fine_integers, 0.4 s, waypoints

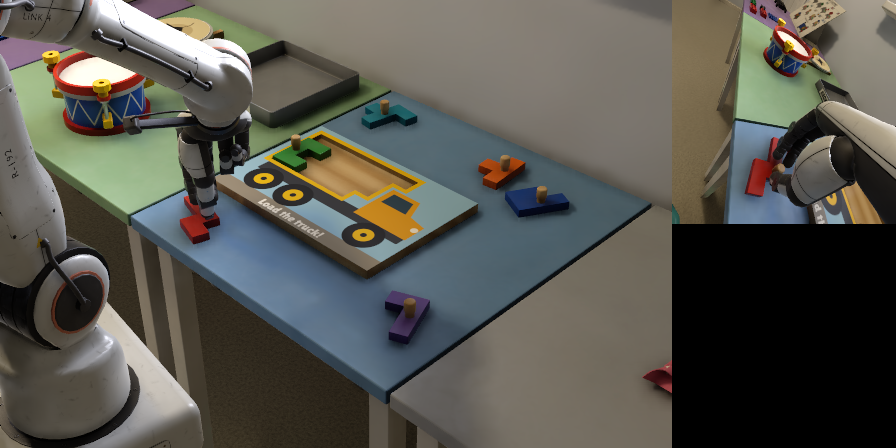R 384 224 43, 0 0 -100, 37 93 0, 18, tips 21 48 176, 33 88 178, 9 86 178, -14 57 93, -30 55 84. Base. Camera -196 -945 870, 47 68 -56, 81 -59 -2
38358,22356,4344,-5997,-30827,35,1770,2146,4777,17590,3346,8778,17761,919,8575,17764,-1414,5682,9302,-3020,5547,8417,0,0,0

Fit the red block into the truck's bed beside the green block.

38302,22313,3848,-6009,-30848,0,727,2130,5288,17642,3347,8144,17764,912,7797,17773,-1469,5692,9350,-3022,5569,8443,1,2,0
